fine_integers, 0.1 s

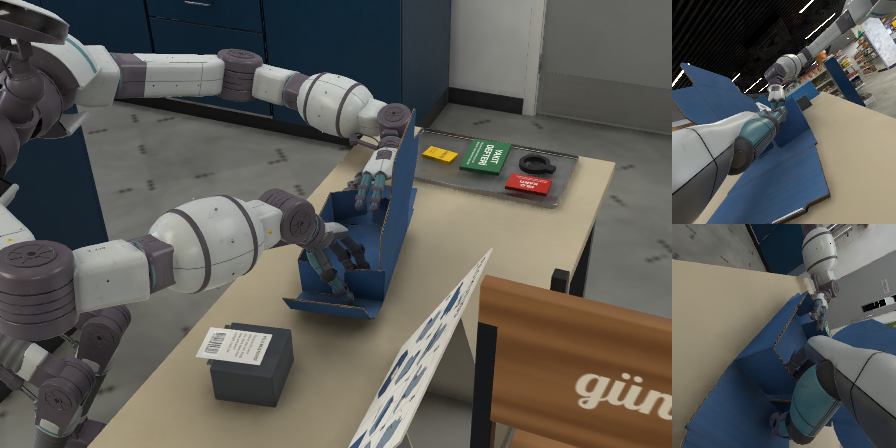R 825 -85 29, 47 -10 -88, 6 99 -8, 49, tips 21 21 152, 30 92 154, 6 88 154. L 815 210 -19, 1 -57 -82, -3 82 -57, 35, tips 72 -128 92, 38 -177 120, 5 -191 124. Base. Camera 1119 -1366 1084, -20 80 -57, 98 21 -4
82537,-8506,2932,527,26461,-1260,4911,2109,2068,15178,2953,9249,15385,571,8790,15407,81464,20972,-1938,-513,29977,-9307,3529,7241,-12791,9167,3839,-17656,12013,506,-19065,12434,0,0,0

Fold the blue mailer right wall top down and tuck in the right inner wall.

82684,-8554,2690,534,26485,-1260,7289,2209,568,15078,2953,10449,15385,567,9562,15401,81409,20814,-3276,-604,30183,-8602,2090,7027,-12866,9166,4239,-17356,12313,106,-18265,13334,1,8,1
